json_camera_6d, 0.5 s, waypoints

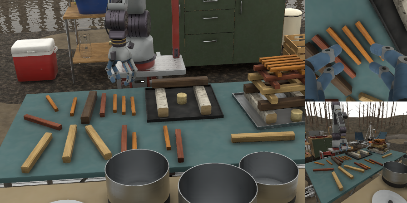R -125 -92 1792, 5 90 44, 85 20 -50, 47, tips 18 -32 147, 18 32 146, -18 32 146, -18 -32 146. Base. Camera 820, -4 -90 -44
{"arm": {"position": [-0.125, -0.092, 1.792], "rotation": [0.531, -0.400, 0.747, 0.846, 0.197, -0.496], "gripper": 0.047, "thumb": [0.018, -0.032, 0.147], "index": [0.018, 0.032, 0.146], "middle": [-0.018, 0.032, 0.146], "ring": [-0.018, -0.032, 0.146]}, "base": [0.000, 0.000, 0.000]}

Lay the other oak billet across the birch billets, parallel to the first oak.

{"arm": {"position": [-0.263, -0.034, 1.776], "rotation": [0.026, -0.441, 0.897, 0.999, -0.030, -0.044], "gripper": 0.048, "thumb": [0.018, -0.032, 0.147], "index": [0.018, 0.032, 0.146], "middle": [-0.018, 0.032, 0.146], "ring": [-0.018, -0.032, 0.147]}, "base": [0.000, 0.000, 0.000]}
